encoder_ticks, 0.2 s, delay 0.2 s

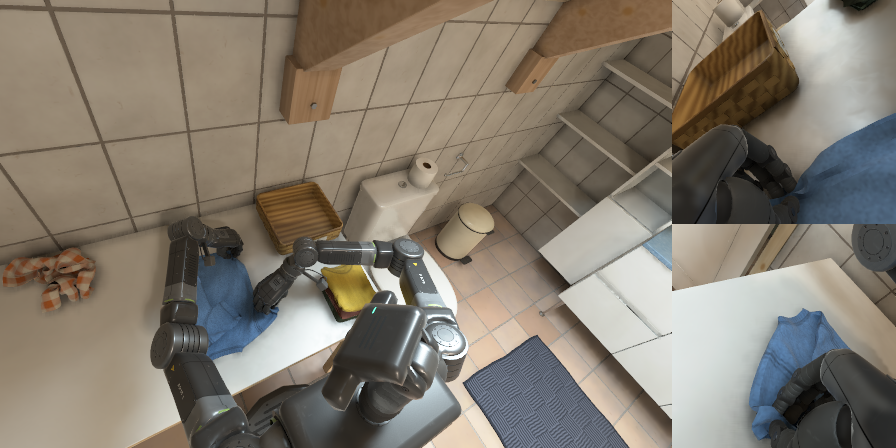R joints 72 32 -82 100 99 -59 -48, 393 -3 14, -2 6 -100, -27 96 6, 3, tips 16 42 121, 21 59 124, 4 60 124, -12 59 122, -28 61 109. L joints 66 8 -38 46 73 -79 -65, 612 46 14, 1 -6 -100, -10 99 -6, 2, tips 16 -42 122, 21 -58 124, 4 -59 124, -12 -57 122, -28 -59 109. Torso joints 248. Base. Camera 30 235 994, 45 -47 -76, -48 -84 23
2862,2414,1119,3186,3172,1378,1506,3,16,42,121,21,59,124,4,60,124,-12,59,122,-28,61,109,2794,2140,1615,2571,2882,1144,1307,2,16,-42,122,21,-58,124,4,-59,124,-12,-57,122,-28,-59,109,248,0,0,2048

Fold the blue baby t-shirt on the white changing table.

2856,2412,1123,3181,3179,1381,1498,0,16,45,120,21,57,123,4,59,124,-12,58,122,-28,59,109,2790,2144,1621,2572,2888,1144,1300,0,16,-45,121,21,-55,123,4,-57,124,-12,-55,122,-28,-58,109,247,0,0,2048
